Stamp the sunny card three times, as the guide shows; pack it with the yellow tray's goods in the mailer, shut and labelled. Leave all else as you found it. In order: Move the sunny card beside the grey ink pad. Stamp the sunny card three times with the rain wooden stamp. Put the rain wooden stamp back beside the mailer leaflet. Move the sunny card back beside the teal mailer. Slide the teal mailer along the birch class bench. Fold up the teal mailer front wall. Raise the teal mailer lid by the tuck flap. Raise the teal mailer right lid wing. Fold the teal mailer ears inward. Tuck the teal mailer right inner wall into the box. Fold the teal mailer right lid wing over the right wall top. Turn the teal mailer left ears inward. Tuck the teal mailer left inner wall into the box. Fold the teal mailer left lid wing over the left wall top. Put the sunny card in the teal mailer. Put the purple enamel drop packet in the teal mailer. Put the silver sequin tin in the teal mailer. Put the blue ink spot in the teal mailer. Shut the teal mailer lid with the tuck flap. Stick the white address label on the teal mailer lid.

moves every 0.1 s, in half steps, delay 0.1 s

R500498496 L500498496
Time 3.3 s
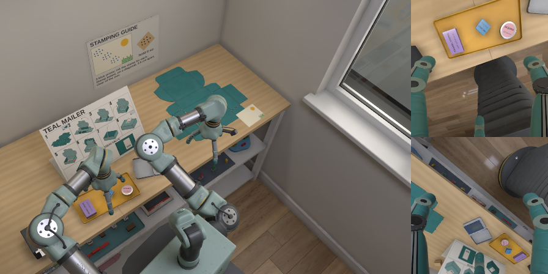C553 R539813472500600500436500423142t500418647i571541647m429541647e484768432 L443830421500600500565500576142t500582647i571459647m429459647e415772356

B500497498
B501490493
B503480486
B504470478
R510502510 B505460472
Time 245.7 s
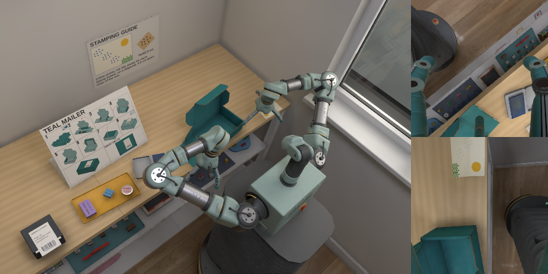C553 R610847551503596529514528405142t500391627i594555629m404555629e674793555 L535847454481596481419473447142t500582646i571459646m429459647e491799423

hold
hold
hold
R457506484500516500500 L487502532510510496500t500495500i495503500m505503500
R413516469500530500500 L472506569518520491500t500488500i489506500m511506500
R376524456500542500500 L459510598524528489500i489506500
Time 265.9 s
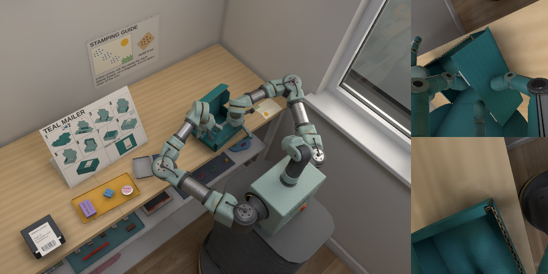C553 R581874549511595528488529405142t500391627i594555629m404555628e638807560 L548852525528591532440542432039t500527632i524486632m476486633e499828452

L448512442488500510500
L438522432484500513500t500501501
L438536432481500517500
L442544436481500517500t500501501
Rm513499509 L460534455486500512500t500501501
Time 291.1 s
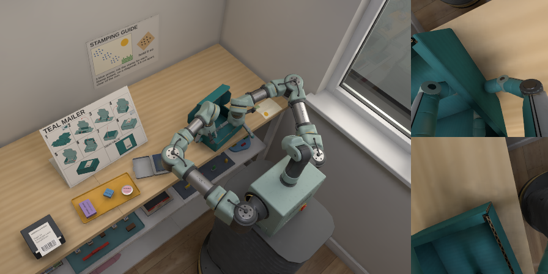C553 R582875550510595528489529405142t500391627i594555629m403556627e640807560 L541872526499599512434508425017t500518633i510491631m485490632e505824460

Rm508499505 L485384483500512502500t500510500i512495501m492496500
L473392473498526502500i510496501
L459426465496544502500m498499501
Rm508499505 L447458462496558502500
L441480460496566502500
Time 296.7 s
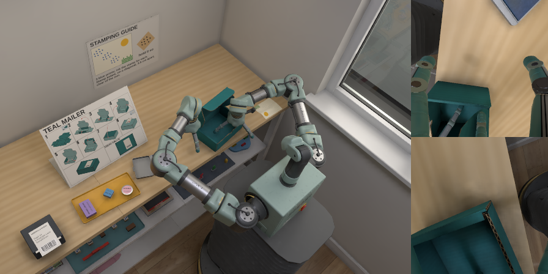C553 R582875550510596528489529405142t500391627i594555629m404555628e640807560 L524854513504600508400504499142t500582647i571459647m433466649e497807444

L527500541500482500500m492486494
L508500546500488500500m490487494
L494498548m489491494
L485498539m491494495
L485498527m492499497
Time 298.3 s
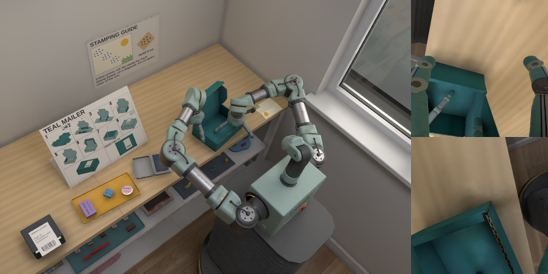C553 R582875550510596528489529405142t500391627i594555629m404556628e640807560 L527854525503600508401504489142t500582647i571459647m428455645e504807454

L513498472m499511501
L510500458500502500500
L506500450500508500500m499506501
L490500452500514498500
L479498459500518498500
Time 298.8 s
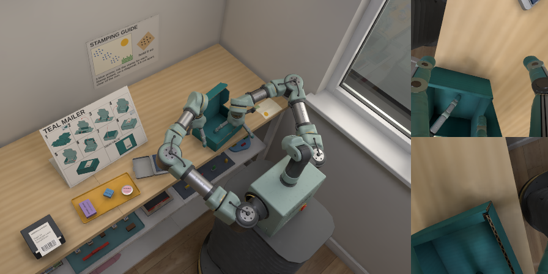C553 R582875550510596528489529405142t500391627i594555629m404555628e640807560 L529854518503600508400504491142t500582647i571459647m428464647e501807450

L465498467500520500500m499501500
Rm512497508 L463498475500518500500m500497500
L471498485500512500500m502494500
Lm502494500
hold
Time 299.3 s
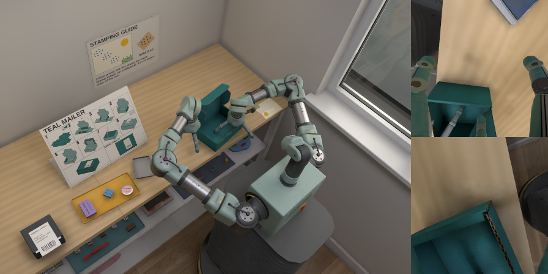C553 R582875550510596528489529405142t500391627i594555629m404555628e640807560 L522854512505600508400504504142t500582647i571459647m428462647e496807443

hold
hold
L500498492500502500500
R506512498503500486500 L496492458498506500500
R506506498504500490500 L491486418498512502500
R504498498502500494500 L478484391498522504500
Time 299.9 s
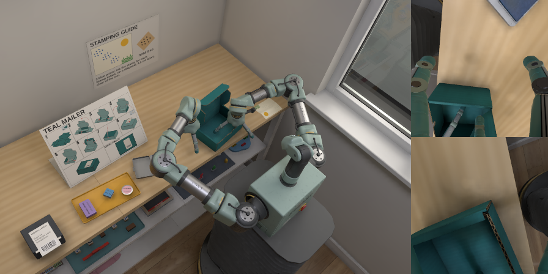C553 R582875550510596528489529405142t500391627i594555629m405555629e640807560 L522854511505600508400504505142t500582647i571459647m429459647e495807441

R504486498502500498500 L466486381498532504500
R504446498m508498506 L456488382498538504500
R506404496m505498504 L454488382496542504500
R516374487m495501497 L454488382496542504500
R533376473500498498500m491502494 L454488382496542504500
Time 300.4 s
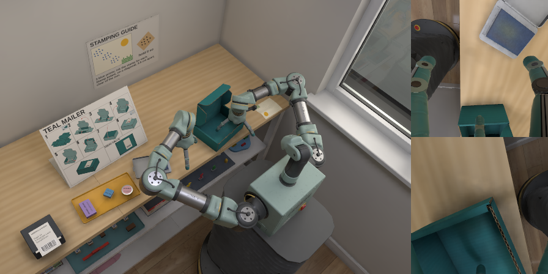C553 R582867550509596527489528405142t500391627i594555629m414553635e642802559 L514851486503600506404501527142t500582647i571459647m429459647e488804418

R559400458496488494500m491502494 L452490384496540504500
R574428449492474490500 L454490386496542504500
R569458460485454485500m498501498 L454490386496542504500
R549478476481436481500 L454488386496542502500
R532490491477426479500 L454488386496540502500
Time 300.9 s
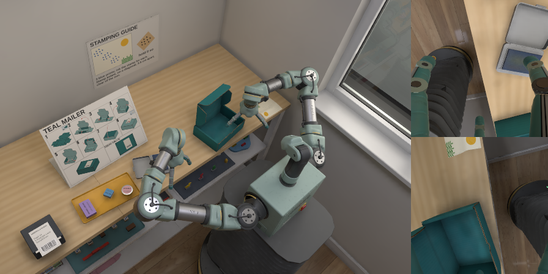C553 R593847542510596525503525403142t500391627i594555629m405555629e652789555 L504849461501600503417499556142t500582647i571459647m429459647e486804392

R522494497475422479500 L456490392496538502500
R520496497473422481500 L469494425496528502500
R518496499473420483500 L487496462
R520496501474420487500
R520496501474420489500
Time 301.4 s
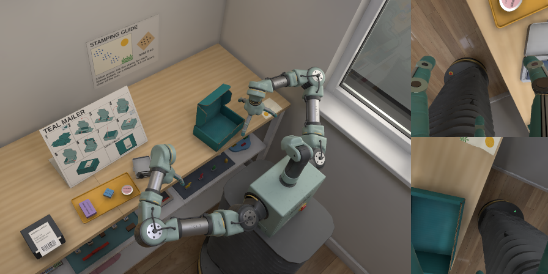C553 R599846541514598514559504419142t500391627i594555629m405555629e658788555 L496848441501600501433500574142t500582647i571459647m429459647e490806373

R520496501474420491500
R520494499472420491500
R520494499472420493500
R518496497474424495500
R514498497482446499500
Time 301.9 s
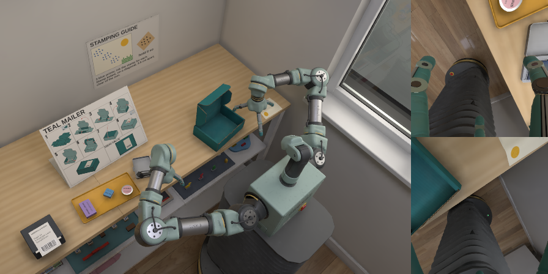C553 R603845541516599503594485468142t500391627i594555629m405555629e662788554 L496848441501600500433500575142t500582647i571459647m429459647e490806373

R508498500
R504498500 L502498498
hold
hold
R502498498500500500500
hold
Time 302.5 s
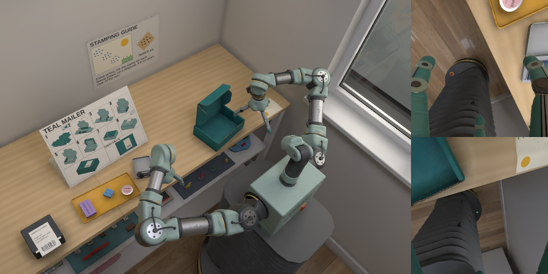C553 R604845541517599499598483493142t500391627i594555629m405555629e664788554 L496848441501600500433500575142t500582647i571459647m429459647e490806373

L502496498
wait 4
Rt500503503i498499502m503498503
Rt500511511i490494509m511493510
Rt500521516i482489514m519489515
Rt500523516i479488515m521488515
Rt500517510i484491510m516491510
hold
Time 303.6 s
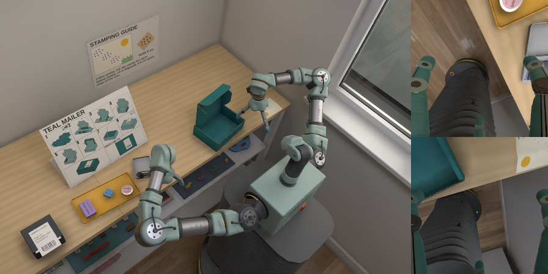C553 R604845541517599499598483493142t500410642i580546641m420546642e664788554 L496848441501600500433500575142t500582647i571459647m429459647e490806373

hold
hold
hold
B501502494
B502505484
B503509471
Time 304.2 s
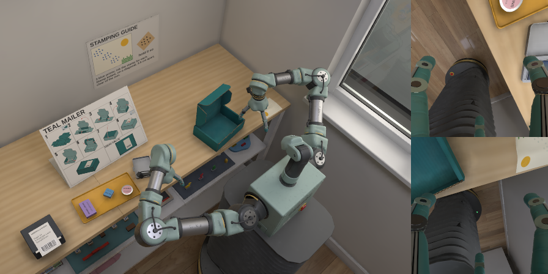C553 R604845541517599499598483492142t500418647i571541646m429541646e664788554 L496848441501600500434500575142t500582647i571459647m429459647e490806373

B505512460
B507516449
B509519439
B510522431
B511523424
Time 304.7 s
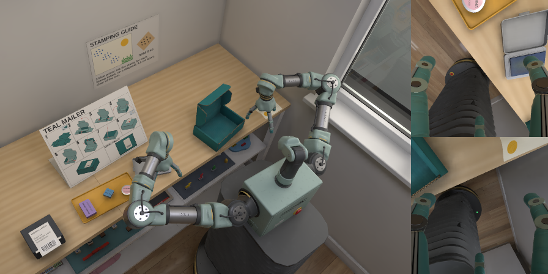C553 R614845540517599496596483478142t500418647i571541646m429541646e675788544 L492848458501600500445500584142t500582647i571459647m429459647e476806391

B511525419
L502496498 B512525416
B512526415
B512525416
B511525418
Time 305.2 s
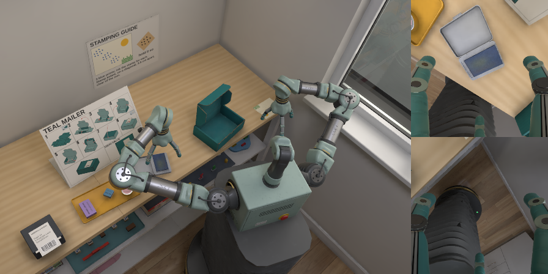C553 R634845534515599491585483449142t500418647i571541646m429541646e694788517 L492848492501600500474500596142t500582647i571459647m429459647e456806438

B511524422
B510522428
B509520436
B508517446
B506514456
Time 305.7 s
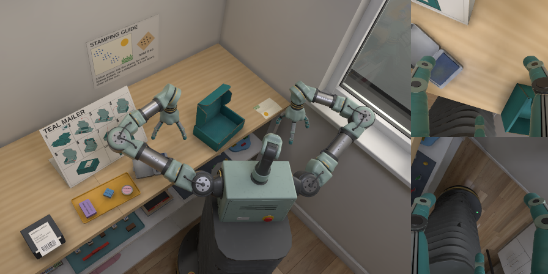C553 R647845525512599488571483431142t500418647i571541646m429541646e701788497 L499848518501600500497500600142t500582647i571459647m429459647e451806469

B504510468
B502506479
hold
hold
hold
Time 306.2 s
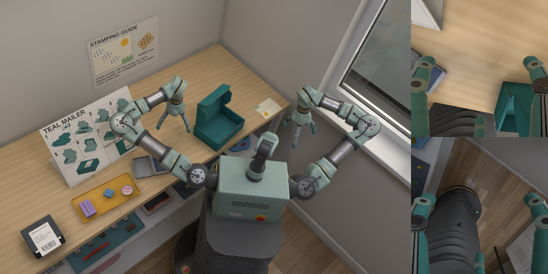C553 R652845520511599487563483424142t500418647i571541646m429541646e703788487 L505848528501600500507500600142t500582647i571459647m429459647e452806485

hold
hold
R495504518t500505500i495497500m505497500
R489510536t500512500i489493500m511494500
R484514553i489494500m510494500
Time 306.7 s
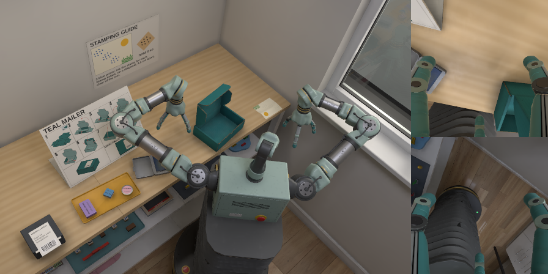C553 R652845521511599487563483424142t500419647i570541646m430541647e703788488 L505848528501600500507500600142t500582647i571459647m429459647e452806485

R482516557t500509500i490494500m510494500
R482516557t500506500i490494500m510494500
R484516555t500506500i489494500m510494500
R484514555t500506500i490494500m510494500
R484514555t500507500i489494500m510494500
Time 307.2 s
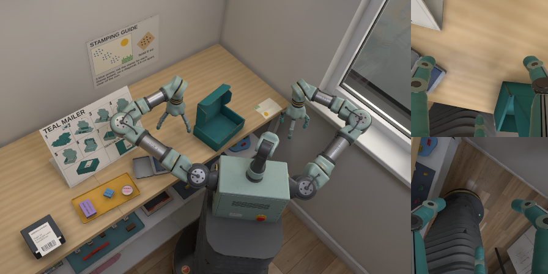C553 R647850534511598486563482424107t500435647i551530647m448530647e694790498 L505848528500600500507500600142t500582647i571459647m429459647e452806485

R484514557t500507500i489494500m510494500
R484516557t500508500i489494500m510494500
R484516557502502500500t500508500i491495500m510494500
R484516555t500509500i496497500m504498500
R484514555t500509500i497498500m504498500
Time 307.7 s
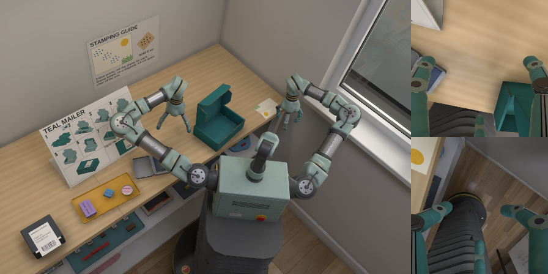C553 R644853546511598486563483424080t500445647i538522647m461522647e688791504 L505848528500600500507500600142t500582647i571459647m429459647e452806485

R484514555t500510500
R484516555t500500499i498499500m503498500
R484516555t500500499i497498500m503498500
R484516555t500501500i499500500m501499500
R484514557t500504500i499500500m501499500
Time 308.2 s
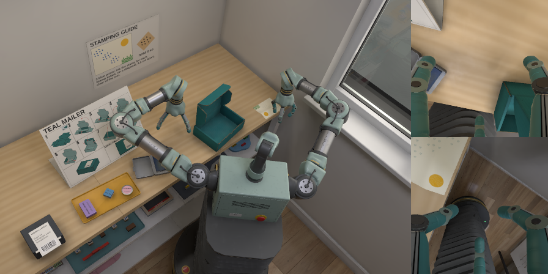C553 R640857558511598487563483424069t500453646i535520647m465520647e678794511 L505848528501600500507500600142t500582647i571459647m429459647e452806485

R484516555
R484514553t500501500
R489510534t500501500i499499500
Rt500503500i501500500m499501500
Rt500501500i499499500m501500500
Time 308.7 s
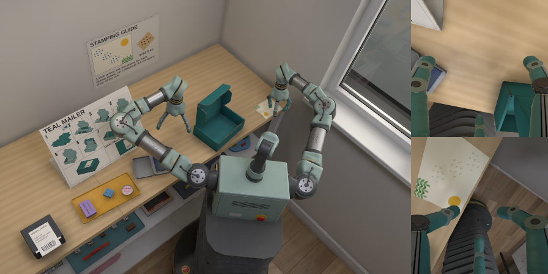C553 R636861571511598487563483424065t500457647i534520647m466519647e667798518 L504848528501600500507500600142t500582647i571459647m429459647e452806485

Rt500502500i501500500m499501500
hold
hold
Rt500501500
R504498498
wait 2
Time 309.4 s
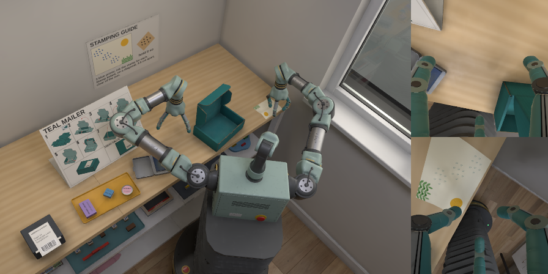C553 R636861571511599487563483424064t500460647i534520647m465520647e667798518 L504848528501600500507500600142t500582647i571459647m429459647e452806485

hold
hold
R494530512500498500500
R489562524
R487574522498496500500
R494558512500498500500
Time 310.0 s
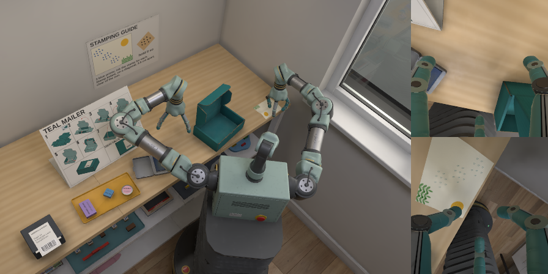C553 R635867574511599487563483424064t500460647i534520647m465520647e664804521 L505848528501600500507500600142t500582647i571459647m429459647e452806485

R500532502
R502518496
R502508496
R502506496
R510502490
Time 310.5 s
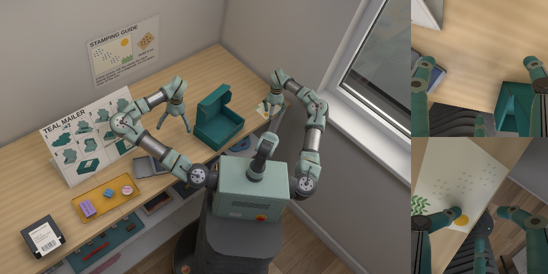C553 R634874575511598487564483425064t500460647i534520647m465520647e664807522 L505848528501600500507500600142t500582647i571459647m429459647e452806485

R515502479
R523502471
R525502469
R525502469
R523500473
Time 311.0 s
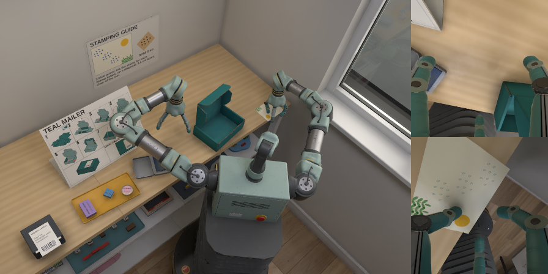C553 R637874571511599488564484425064t500460646i534520647m465520647e671806519 L505848528501600500507500600142t500582647i571459647m429459647e452806485

R517500479
hold
hold
hold
R504502494510500510500t500504501i496498500m504498500
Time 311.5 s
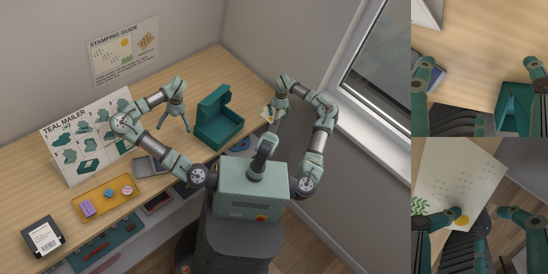C553 R640874568511599488564483425064t500460646i534520647m465520647e674805518 L505848528501600500507500600142t500582647i571459647m429459647e452806485

R506502492523500521500t500505500m505497500
R511506486533500529500t500505500i495498500
R513508484537500531500t500506500i495498500m505497500
R513512484539500531500t500505500i496497500m505497500
R511512484537500533500t500505500i496497500m505497500
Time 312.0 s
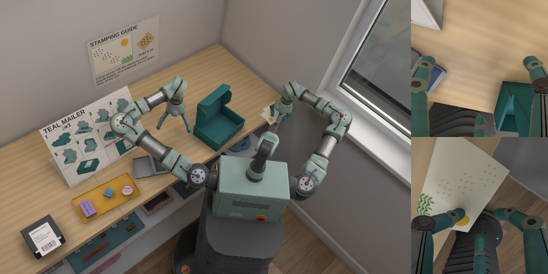C553 R641876567495600506565508424051t500467647i529517647m471517647e688809511 L505848528501600500507500600142t500582647i571459647m429459647e452806485

R511512486537500533500t500505500i496497500m505497500
R511510486537500533500t500505500i496498500m505497500
R508510492537500531500t500505500i495498500m505497500
R502508496537500531500t500505500i495498500m505497500
R498508502537500531500t500505500i496497500m505497500
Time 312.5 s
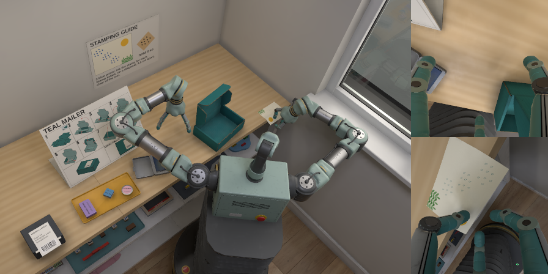C553 R642878565472590533558544432036t500474647i523513647m478513647e707821496 L505848528501600500507500600142t500582647i571459647m429459647e452806485

R496506504537500533500t500505500i496497500m505497500
R496506504537500533500t500505500i496497500m505497500
R496506504537500533500t500505500i495498500m505497500
R496504502539500531500t500505500i495498500m505497500
R496502504537500529500t500505500i495497500m505497500
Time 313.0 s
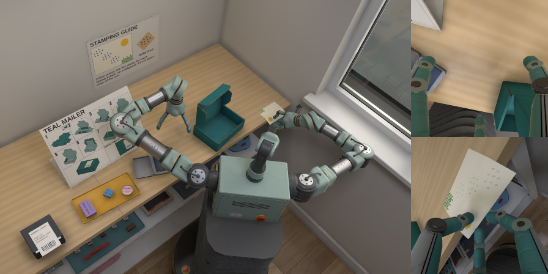C553 R641880568451566557542575450019t500483647i516510647m486508647e718836482 L505848528501600500507500600142t500582647i571459647m429459647e452806485

R494500502529500525500t500505500i495497500m505497500
R496498502521500517500t500505500i495497500m506497500
R496494500t500505500i495497500m506497500
R496490502506500504500t500505500i495497500m506497499
R496490502t500505500i495497500m506496499
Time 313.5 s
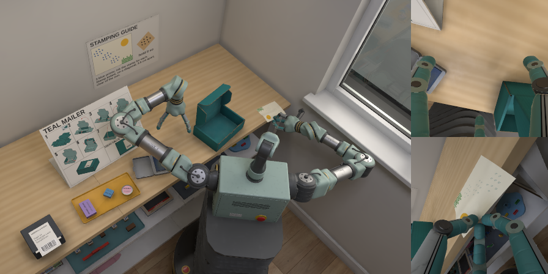C553 R640879568444550566533586462005t500490647i510506647m492505647e720842477 L505848528500600500507500600142t500582647i571459647m429459647e452806485

R496490502t500505500i495497500m506497500
R496490500t500506499i494497499m506496499
R498488500t500507499i493496499
R498488498t500508498i492496498
R500490498t500507496i492495495m510494494
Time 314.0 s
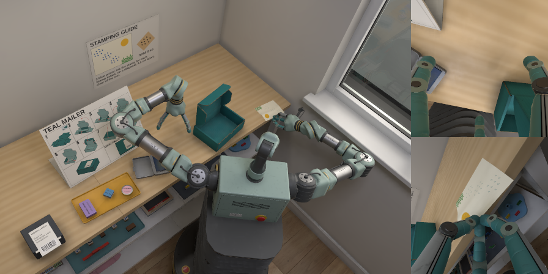C553 R639877569444550566532587462000t500493649i507504649m494504649e719842478 L505848528500600500507500600142t500582647i571459647m429459647e452806485

R500492498t500511494i487492491m514491491
Rt500513493i484490489m518489489
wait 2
Rt500502498i497498498m501498497
Ri498498498m501499497
Rt500502498
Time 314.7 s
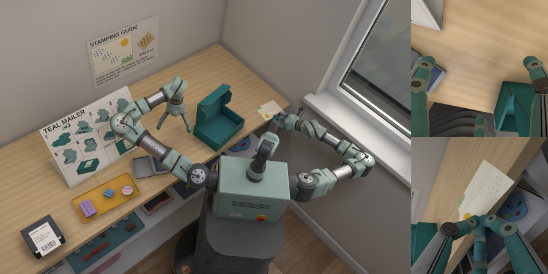C553 R639876569444550566532587462000t500494648i507504648m495504649e719841478 L505848528500600500507500600142t500582647i571459647m429459647e452806485

Rt500504498i495497497m505497497
Rt500506497i493495496m507496496
R498498498
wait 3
R498486496i493496496
R498472496
R500450498t500505497
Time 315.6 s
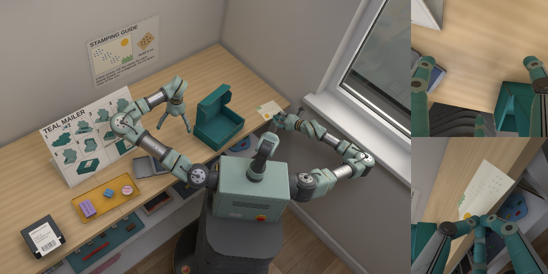C553 R639876569444550566532587462000t500493647i507504648m494504648e719841478 L505848528500600500507500600142t500582647i571459647m429459647e452806485

R500436500
R498418502e498460510
R494408504e495456516
R490404508e493454520
R490412508e491460522
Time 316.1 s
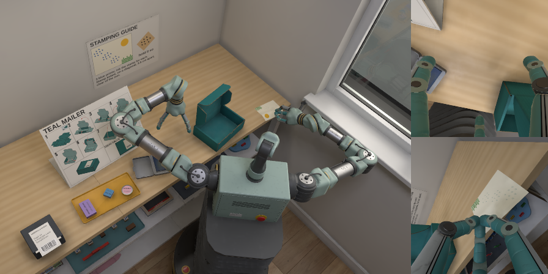C553 R638862570444550566532587462000t500493647i507504648m494504648e720834479 L505848528500600500507500600142t500582647i571459647m429459647e452806485

R492440504
R498468500
R500490498m506496496
hold
Rt500504497i494497496
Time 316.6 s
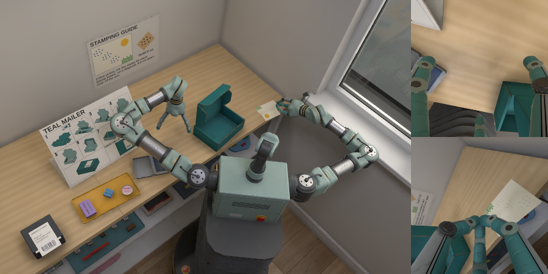C553 R637851571444550566532587462000t500493647i507504648m494504648e719829481 L505848528500600500507500600142t500582647i571459647m429459647e452806485

R500498498498500498500t500504498m505497497
R498500500490500492500t500494500i503502499m497502499
R498502500477502485500t500478501i518511501m481511501
R496504502469502481500t500472500i528516500m472516500
R498506502465502477500t500473500i526515500m474515500
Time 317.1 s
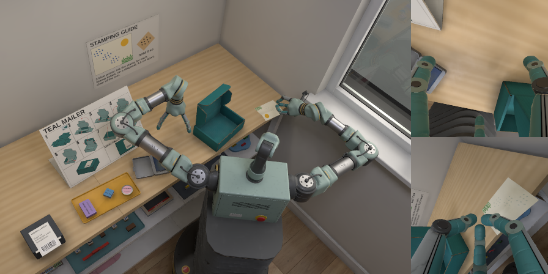C553 R637852571447558562537582455019t500481647i514508647m486509648e717827483 L505848528500600500507500600142t500582647i571459647m429459647e452806485

R496506502467502477500t500483499
R498506500467502477500t500492499i507504499m493504499
R498504500467504477500
R498506500467504475500
R496504502467504475500
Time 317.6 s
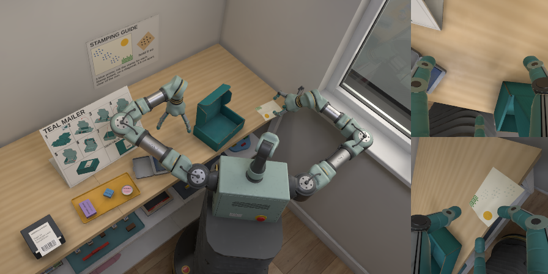C553 R637854571460579546548561436066t500459646i535520647m465521647e710818493 L505848528500600500507500600142t500582647i571459647m429459647e452806485

R496506502467504475500t500501501i499500500m500499500
R498506502467504477500
R498506502467504475500t500501500
R498506502467504475500
R496506502467504475500
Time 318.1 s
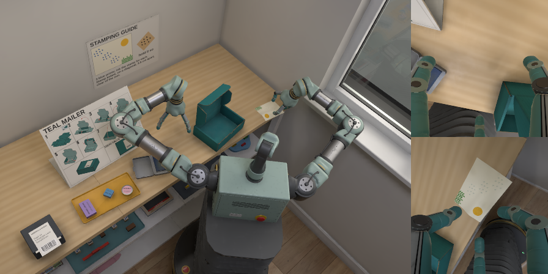C553 R637857572477594525555533423065t500460647i535521647m465520647e698808503 L505848528500600500507500600142t500582647i571459647m429459647e452806485

R496508502469504475500
R498508504469504475500
R498508502469504475500
R498508502469504475500
R498508502469504475500
